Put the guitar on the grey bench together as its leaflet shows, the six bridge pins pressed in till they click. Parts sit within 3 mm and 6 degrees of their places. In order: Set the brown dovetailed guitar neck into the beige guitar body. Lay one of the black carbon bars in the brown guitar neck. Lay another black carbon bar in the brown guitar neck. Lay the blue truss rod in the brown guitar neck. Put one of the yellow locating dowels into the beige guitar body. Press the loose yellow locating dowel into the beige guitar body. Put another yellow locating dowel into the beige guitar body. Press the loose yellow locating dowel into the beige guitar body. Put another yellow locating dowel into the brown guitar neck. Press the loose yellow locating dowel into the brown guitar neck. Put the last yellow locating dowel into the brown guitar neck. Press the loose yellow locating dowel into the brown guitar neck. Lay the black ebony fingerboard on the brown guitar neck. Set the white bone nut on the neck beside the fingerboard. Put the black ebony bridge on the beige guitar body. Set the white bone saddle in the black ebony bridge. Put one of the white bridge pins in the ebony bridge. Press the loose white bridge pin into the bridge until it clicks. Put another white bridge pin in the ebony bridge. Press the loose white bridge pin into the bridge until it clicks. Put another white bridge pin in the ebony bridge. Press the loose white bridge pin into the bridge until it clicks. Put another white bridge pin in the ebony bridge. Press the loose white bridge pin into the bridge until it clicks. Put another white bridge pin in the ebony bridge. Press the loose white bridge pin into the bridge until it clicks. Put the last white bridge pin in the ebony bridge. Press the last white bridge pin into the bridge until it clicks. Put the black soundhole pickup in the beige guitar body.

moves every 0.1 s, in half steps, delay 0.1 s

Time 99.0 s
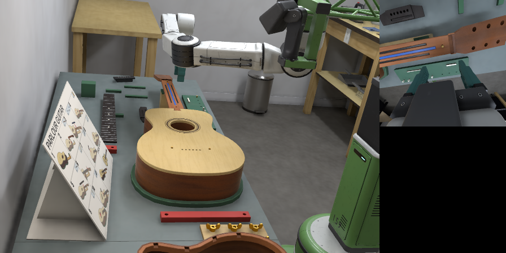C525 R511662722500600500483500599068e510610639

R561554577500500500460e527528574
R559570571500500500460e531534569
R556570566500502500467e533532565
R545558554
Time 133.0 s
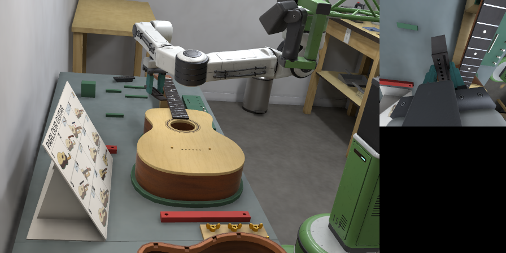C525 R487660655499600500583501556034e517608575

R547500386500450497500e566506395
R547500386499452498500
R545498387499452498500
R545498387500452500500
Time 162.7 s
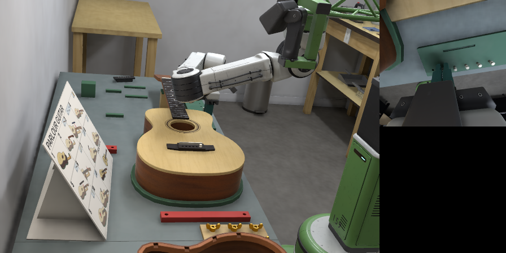C525 R539688674500600500484500599007e513626596

R501478502
R496454491
R488426472e494452467
R477412450e501440443
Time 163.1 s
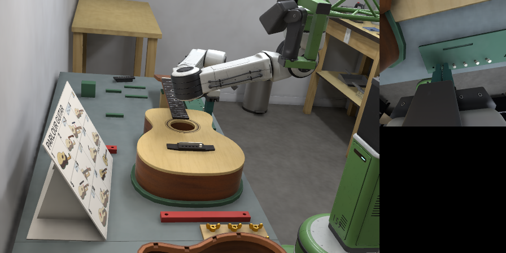C525 R539681673500600500484500599007e513621593

R467414428e515442414
R459420414e529446399
R457424408e540446394
R459440399
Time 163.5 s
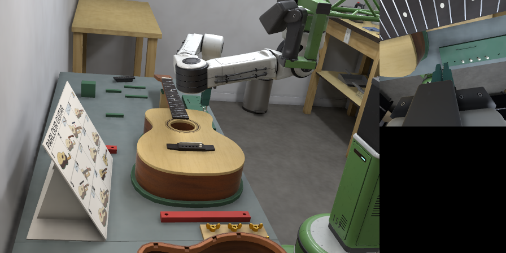C525 R531663658500600501484499599007e518609573

R463466389
R468486381
R470494377
R474494376
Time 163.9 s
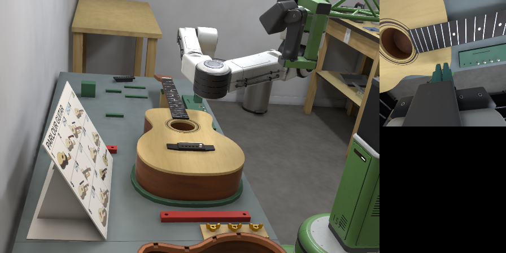C525 R524656634500600501484499599007e536607549

R480494375
R485492374e613524428
R489492373
R495494374
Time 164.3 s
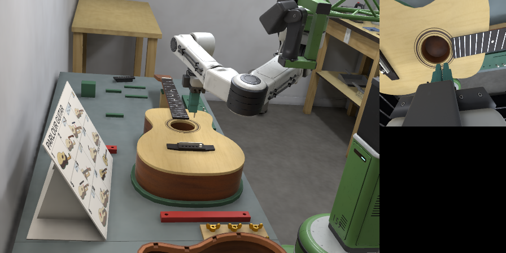C525 R520655607500600501484499599007e560610533

R502494374
R506494373
R512494374
R515500392
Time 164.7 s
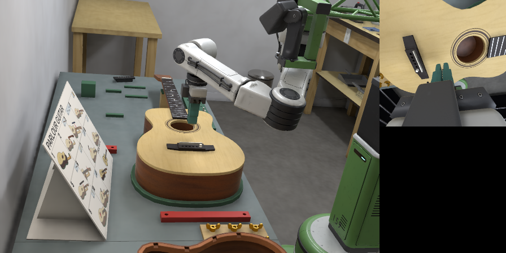C525 R520654581500600501484499599007e583611526

R512508420e566498490
R508510453e538494495
R503506480
hold
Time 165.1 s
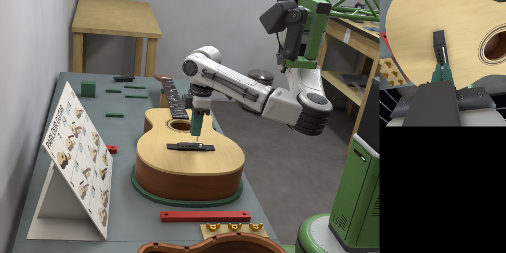C525 R522655566500600500484500599007e593611524

hold
hold
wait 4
R500510500
R500520500
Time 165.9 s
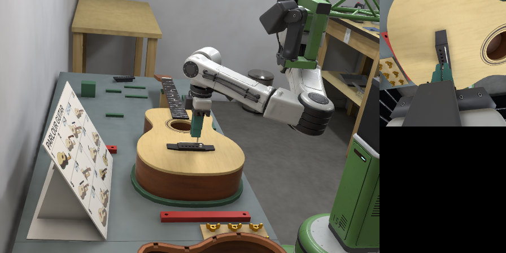C525 R522655566500600500484500599007e592611524

R500524500
R500520500
R500520500
R500518500
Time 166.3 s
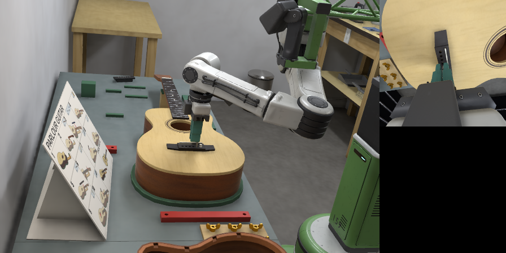C525 R522660566500600500484500599007e593614525

R498514501
hold
hold
R500500500500500500500
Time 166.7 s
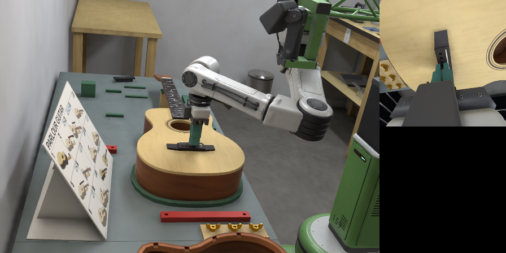C525 R522662566500600500484500599007e593615525

hold
hold
hold
R500500500500500500510
R500500500500500500506
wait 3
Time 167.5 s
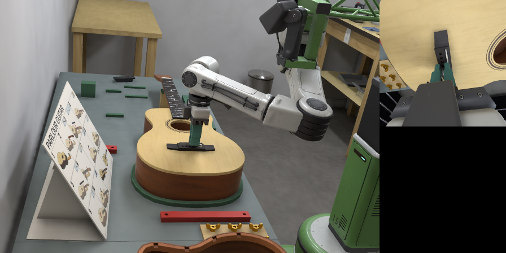C525 R522662566500600500484500599017e593615525

R501492502e499488498
R501484502500500500483e498476497
R500484500e498478497
Re499490498
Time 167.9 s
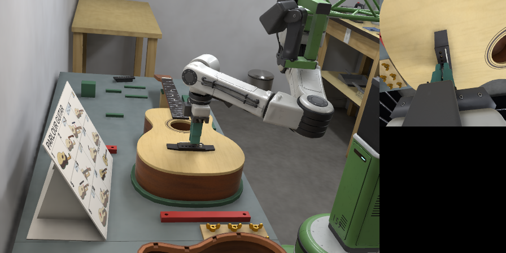C525 R522660566500600500484500599000e593611524

hold
hold
R500504500
R501510502
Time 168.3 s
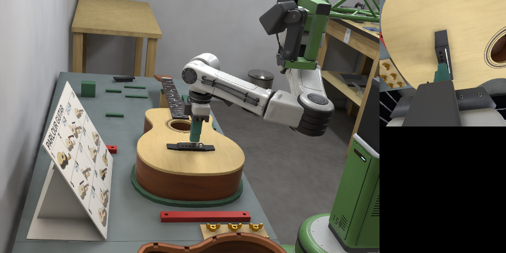C525 R522660566500600500484500599000e593611524

R501514502
R500514500
R500516500
R500518500
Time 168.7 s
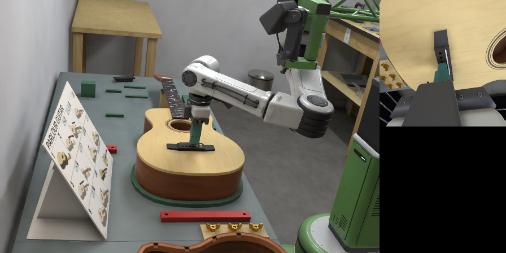C525 R522662566501600500484500599000e593613525

R500514500
hold
hold
R500500500
R499484508
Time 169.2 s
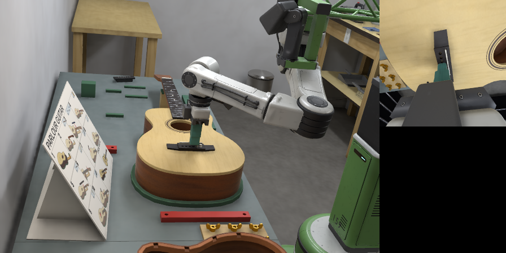C525 R522662566501600500484500599000e593613525

R494470541
R492466579501500502518
R490480607e418486511
R489494620
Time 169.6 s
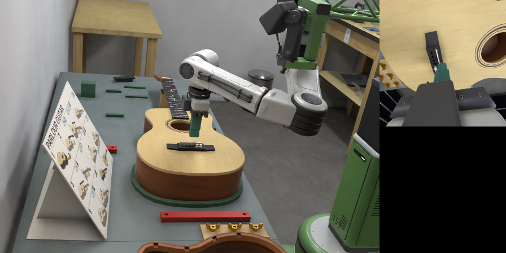C525 R521657577500600500484500599000e582611526

R494504627
R499506628500500500500e385500542
R504506627e384488550
R507506627e384490557
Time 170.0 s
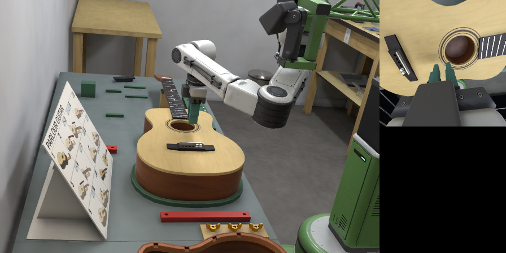C525 R520658603500600500484500599018e558609534

R511506627e384502572
R515506626e386506585
R520506625
R524506625
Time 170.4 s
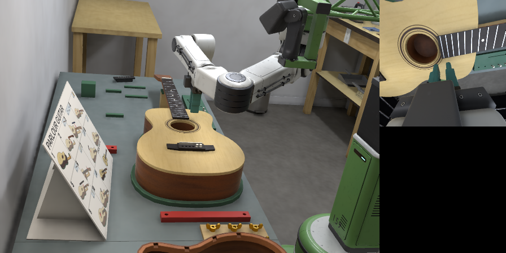C525 R523659630500600500484500599018e534610552

R526506624
R527510622e419506621
R532530615
R535554605
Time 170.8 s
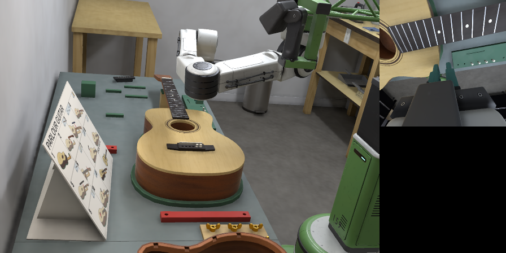C525 R529661656500600500483500599018e516612578

R539568600
R537568594
R530556577e488534587
R522540555e493520559
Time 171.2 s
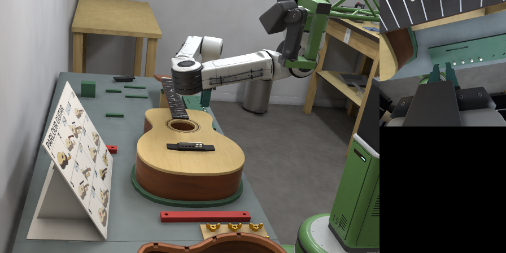C525 R536675676500600500484500599018e511622599

R512520531
hold
hold
hold
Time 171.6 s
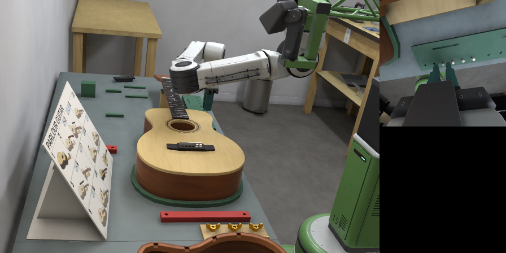C525 R538679682500600500483500599018e511623604

hold
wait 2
R500512500
R500526500
R500536500
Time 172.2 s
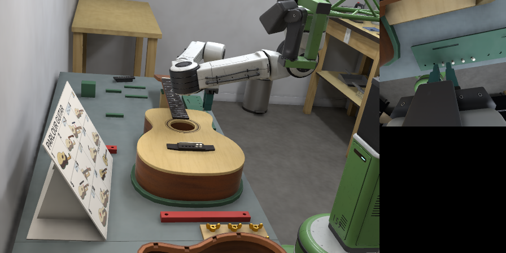C525 R538681682500600500484500599018e511624603

R500536500
R500528500
R500516500
hold
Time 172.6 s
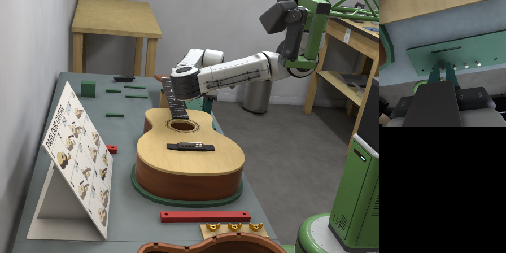C525 R538687682500600500484500599018e513628603

hold
hold
R500500500500500500482
hold
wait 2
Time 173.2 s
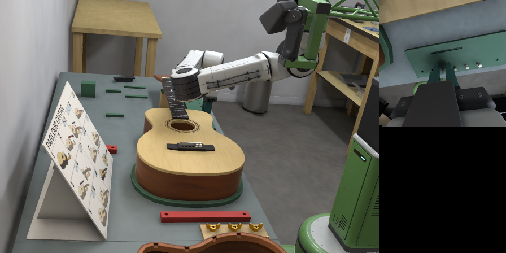C525 R538688682500600500484500599013e513628603

hold
hold
R500490500
R500476500
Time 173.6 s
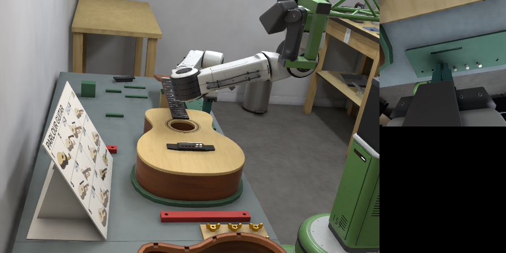C525 R538688682500600500483500599007e513628603

R496452488
R489426466e493454466
R478416437e498442435
R469420414
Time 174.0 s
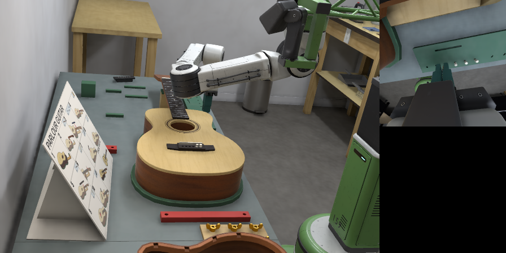C525 R536676677500600500484500599007e512620596

R463428399
R461430393
R463442389
R468460381e569468378
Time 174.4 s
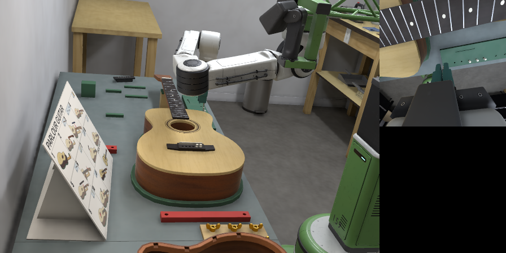C525 R529661656500600501484499599007e520611571

R471476376
R472486373
R476492372
R480494370e614494405
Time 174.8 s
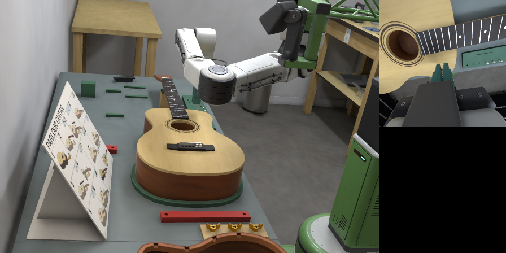C525 R522656630500600501484499599007e540609546

R484494369e617508420
R487494367
R490494368
R494492367
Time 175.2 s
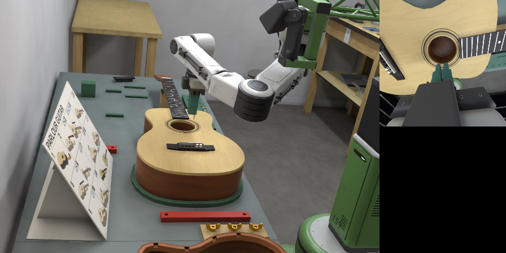C525 R519655602500600501483499599007e565611531

R498494369
R501494370
R505500386
R506508415
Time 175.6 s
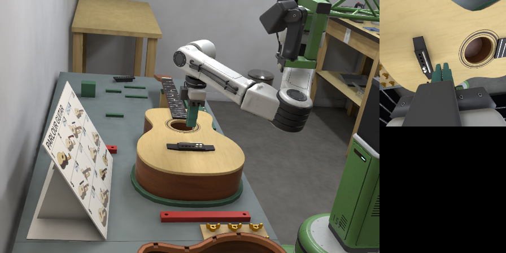C525 R519654574500600501483499599007e586611525

R504510451
R501506480
hold
hold
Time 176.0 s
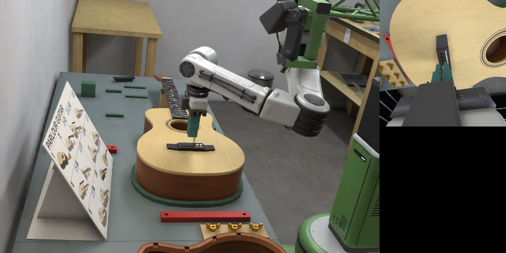C525 R520655565500600500483500599007e590612525

hold
hold
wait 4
R500510500
R501520502e504500499
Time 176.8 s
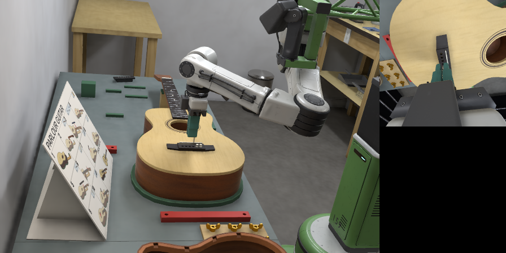C525 R519656565500600500484500599007e590612525

R501522502e504500499
R500518500e504504499
R500520500e503502500
R500520500e502492499
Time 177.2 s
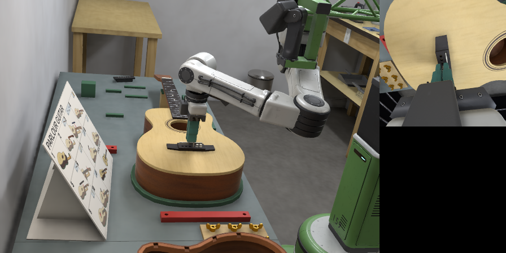C525 R519661565500600500484500599007e591612525

R500512500
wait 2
R500500500500500500510
R500500500500500500506
hold
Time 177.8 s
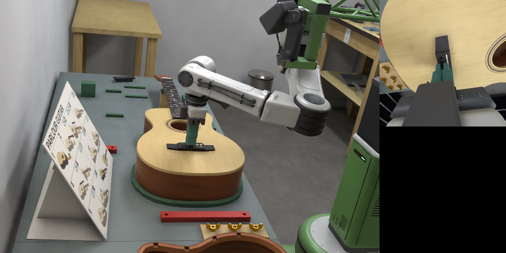C525 R520662565501600500484500599007e591611525

hold
hold
R500490500
R500484500500500500487
